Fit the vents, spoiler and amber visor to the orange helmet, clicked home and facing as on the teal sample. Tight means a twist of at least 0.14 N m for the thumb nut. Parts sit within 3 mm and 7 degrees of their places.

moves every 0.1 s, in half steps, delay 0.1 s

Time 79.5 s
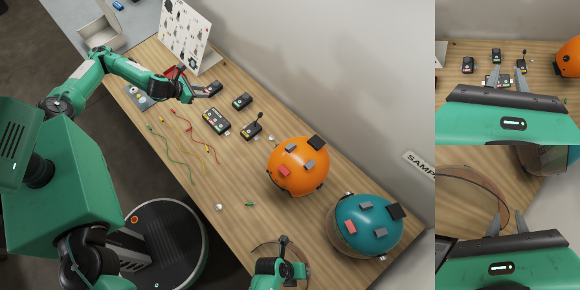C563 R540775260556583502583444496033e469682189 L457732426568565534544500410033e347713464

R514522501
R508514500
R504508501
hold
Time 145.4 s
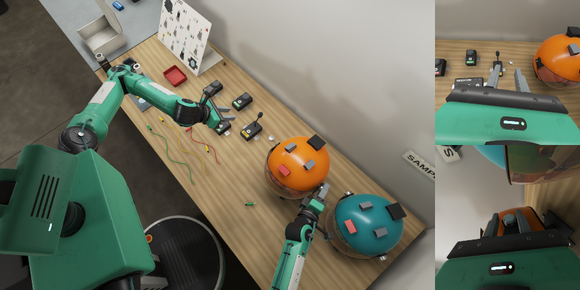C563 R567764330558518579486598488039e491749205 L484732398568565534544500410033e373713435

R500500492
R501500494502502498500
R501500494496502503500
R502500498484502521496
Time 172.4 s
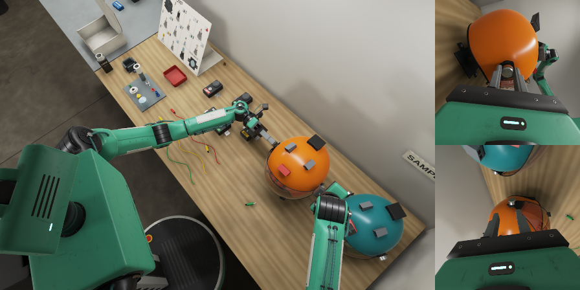C563 R562743320522585548432549445038e519700205 L525765379562500422470407477027e402758392

L501498494
hold
hold
hold
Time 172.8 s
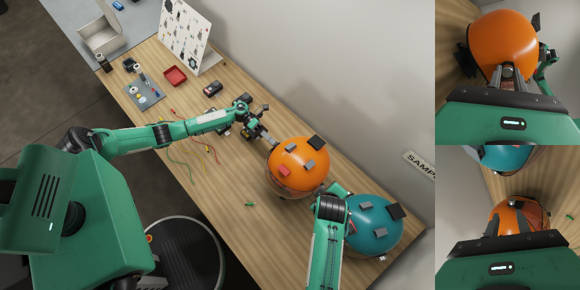C563 R562743320522585548432549445038e519700205 L526766378562500422470407477027e402758392

L497498494
L498500490
hold
hold
L498500490
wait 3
L496500489
L496498489
L496496489
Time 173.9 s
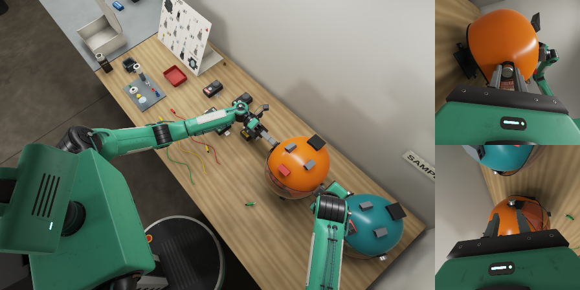C563 R562743320522585548432549445038e519700205 L526766378563499422470407477027e402758392

L498496490
L500494492
L500496492
L503498493
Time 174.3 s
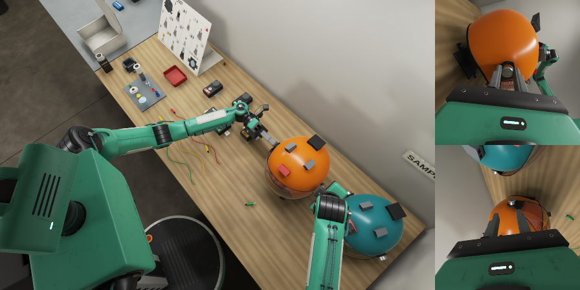C563 R562743320523585548432549445038e519700205 L526765378563500422470407477027e402758392

hold
L501502494
L500502492
L498502490
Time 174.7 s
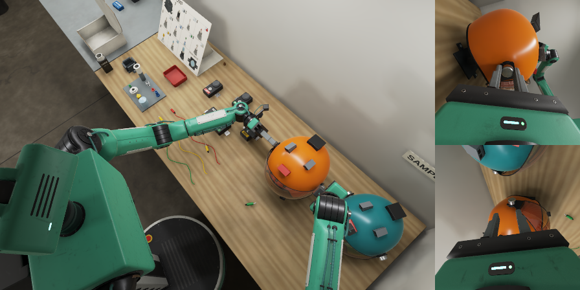C563 R561743320523585548432549445038e519700205 L526766378563499422470407477027e402758392

hold
L496500489
L498500490
hold
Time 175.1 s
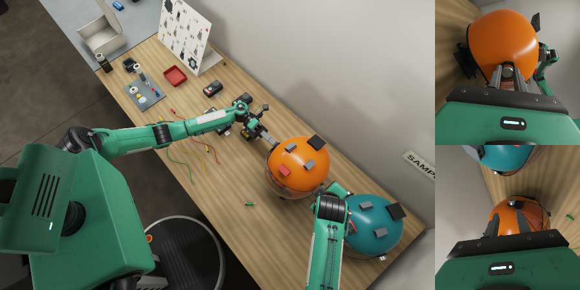C563 R562744320522585548432549445038e519700205 L526766378563499422470407477027e402758392

L499498492
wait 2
L500498492518502478500
L501498494536502455500
L503496493550500440500
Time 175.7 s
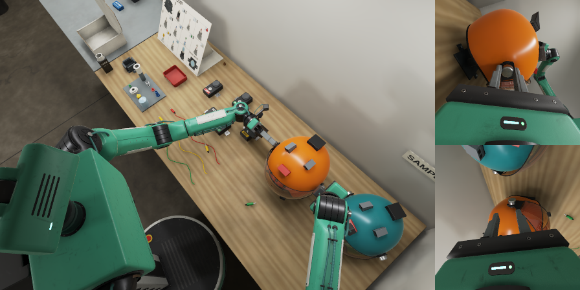C563 R562743320523585548432549445038e519700205 L526766378563500422465411472027e402758392

L503496493556500431500e515506481
L501496494561500424500
L501496494563500421500
L501496494561500422500
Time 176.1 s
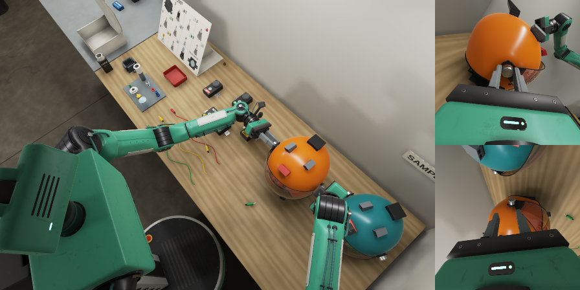C563 R561743320523585548432549445038e519700205 L526766378562500422431454445027e403760389

L501496494559500426500
L501496494553500433500
L501496494544500443500
L501496494526500465500
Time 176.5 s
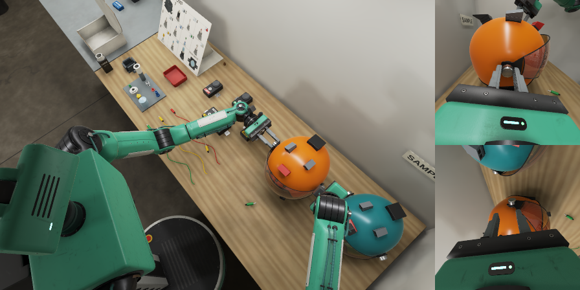C563 R562743320523585548432549445038e519700205 L526766378562500422423519439027e404761387

L501496494510500486500
hold
hold
L498496498
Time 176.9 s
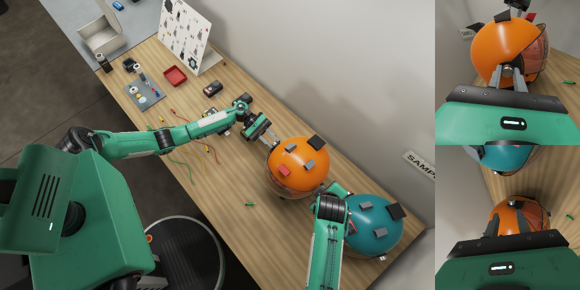C563 R562743320523585548432549445038e519700205 L526766378562500422427538442027e405761386

L494496501
hold
L494496501
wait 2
L494496501500500500512
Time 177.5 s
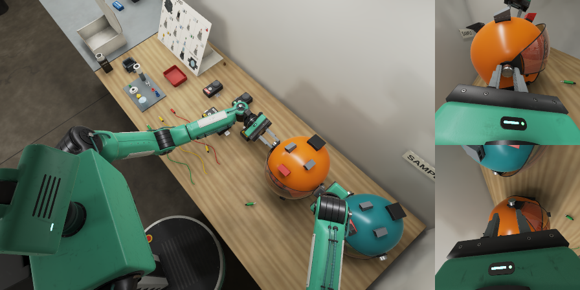C563 R562743319522585548432549445038e519700205 L526766378562500422427538442027e404761386

hold
hold
hold
L500498500490500512500
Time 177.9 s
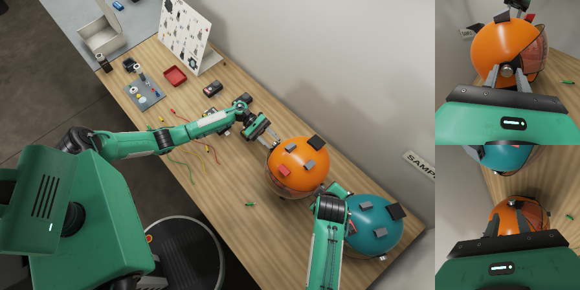C563 R561743320523585548432549445038e519700205 L525765378562500422427538442039e404761386

L502498498472500534500e510496498
L500500498457500555500
L498500498447500567500
L496498501444500571500
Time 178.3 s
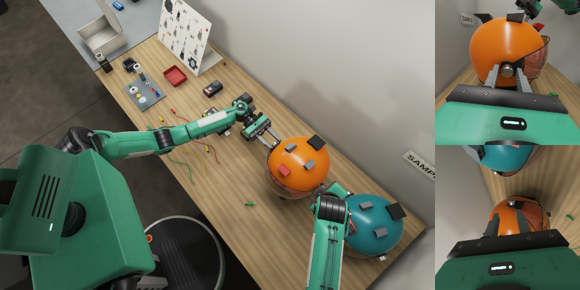C563 R562743320522585548432549445038e519700205 L526766378562500422422501438039e404761387

L498498500442500572500
L500498498442500572500
L499498496443500574500e503494507
L497498496446500569500
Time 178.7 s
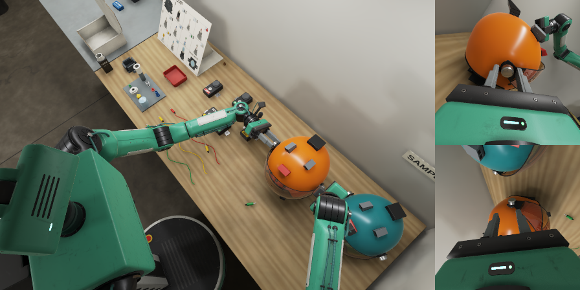C563 R562743320522585548432549445038e519700205 L526766378562500422438438451039e403759390

L497498496451500564500
L500498498464500545484
L500496500482500522500
hold
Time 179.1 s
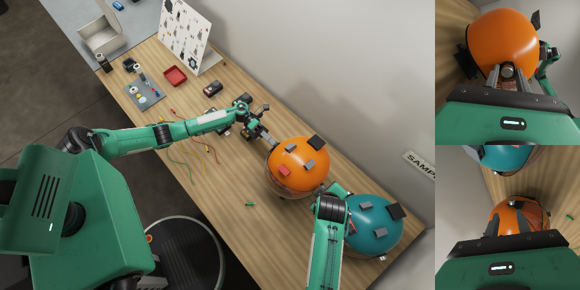C563 R562743320522585548432549445038e519700205 L526766378562500422470408476028e403758392

L498498500500500500492
L498498500512500486500
L498498500530500462500
L498498500544500443504
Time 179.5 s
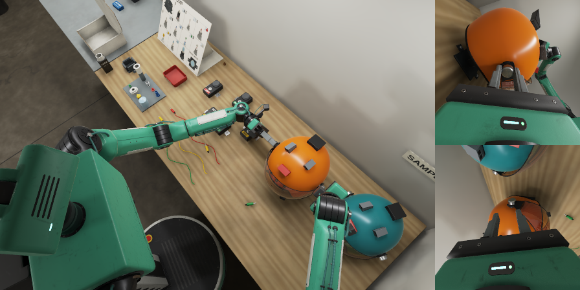C563 R562743319523585548432549445038e519700205 L526766378562500422464411471027e403758392

L498496498554500431500
L498496498559500426500
L498496498559500424500
L498496498559500422500
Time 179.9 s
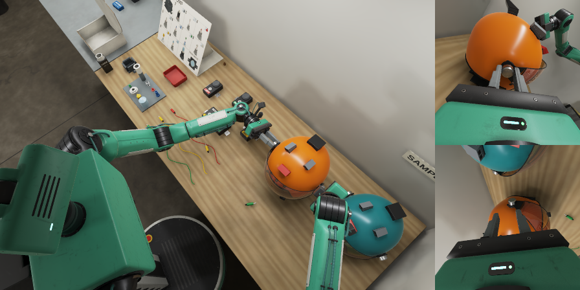C563 R562743320522585548432549445038e519700205 L526766378562501422429457444027e403760389

L498496498561500422500e515504481
L496496499561500424500
L496496499559502424500
L496496499559502422500
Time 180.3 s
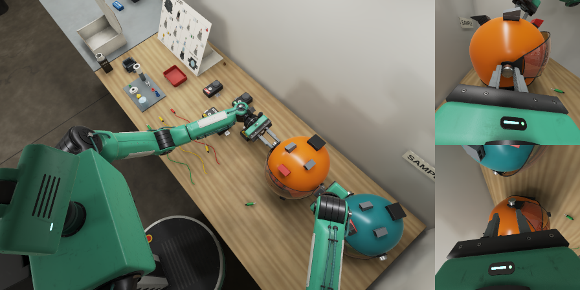C563 R562743320522585548432549445038e519700205 L526766378562500422425527440027e404761386

L496496499561500422500
L496496499557500426500
L496496499553502433500
L496496499538502452500
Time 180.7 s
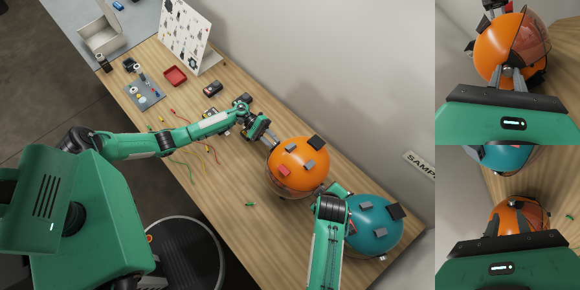C563 R562743320522585548432549445038e519700205 L527766378562500422456582465027e405762384

L496498499518500476500
hold
hold
L496498499500502500512
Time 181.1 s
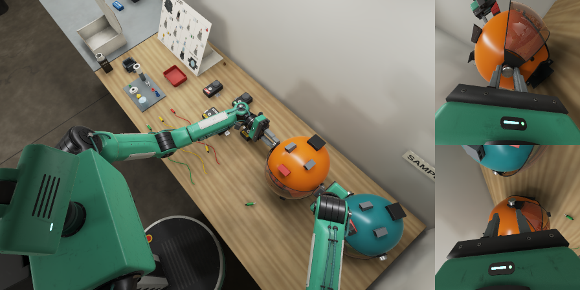C563 R562743320522585548432549445038e519700205 L527766378562500422470592476027e406762383

hold
hold
hold
L498498500497500505500
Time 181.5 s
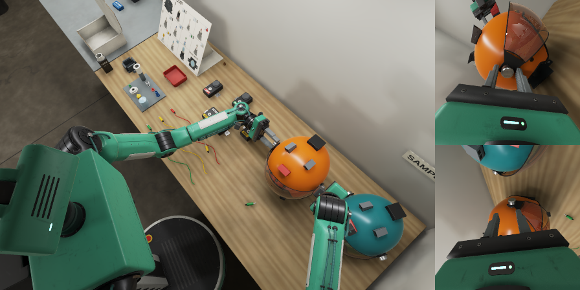C563 R562743319523585548432549445038e519700205 L526766377562500421470592476039e406762384

L496498501480500526500e504500499
L493496503462500548500
L494498503449500564500
L496498503442500572500
